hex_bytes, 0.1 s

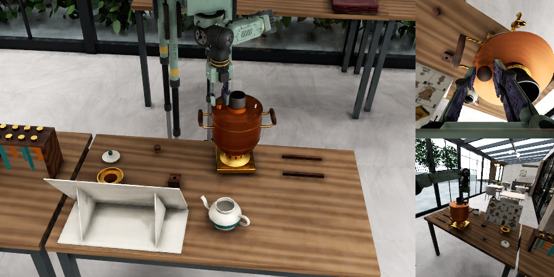R 38 933 1341, 0 100 0, 93 0 37, 33. Base. Camera 1243, 0 64 77, 100 0 0

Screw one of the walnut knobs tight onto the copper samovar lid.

8087F9803801801527B9B800800800
